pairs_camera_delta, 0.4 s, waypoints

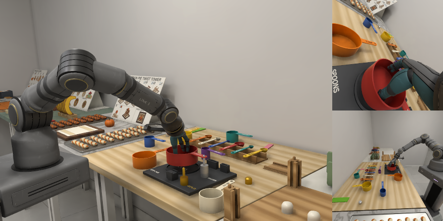R 49 153 1189, 10 96 25, 40 -27 88, 79, tips 11 -2 105, 18 89 104, 3 90 105. Base. Camera 444, -6 -98 -19

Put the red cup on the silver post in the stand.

position x=+1 y=+17 z=+4 rotation rx=-0.2 ry=+0.1 rz=-0.1 grip=+2 thumb thumb_x=+4 thumb_y=-34 thumb_z=-18 index index_x=+0 index_y=+2 index_z=+0 middle middle_x=-2 middle_y=+30 middle_z=-15 | base forward=+0 left=+0 turn_left=+0.0
